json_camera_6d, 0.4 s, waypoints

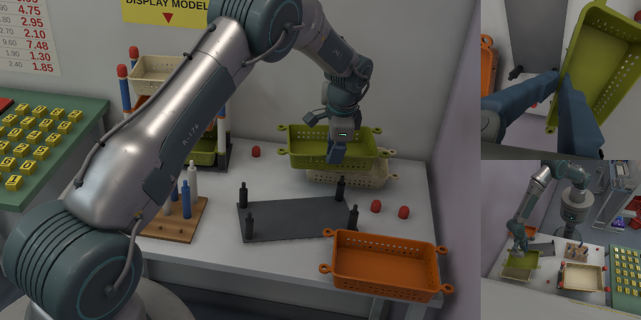R 220 -6 1215, 0 72 70, 5 -70 72, 5. Base. Camera 849, 1 -81 -59
{"arm": {"position": [0.220, -0.006, 1.215], "rotation": [-0.999, -0.036, 0.040, 0.053, -0.695, 0.717], "gripper": 0.005}, "base": [0.000, 0.000, 0.000]}

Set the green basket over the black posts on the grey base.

{"arm": {"position": [0.126, 0.066, 1.123], "rotation": [-0.992, 0.061, -0.109, -0.120, -0.703, 0.701], "gripper": 0.000}, "base": [0.000, 0.000, 0.000]}
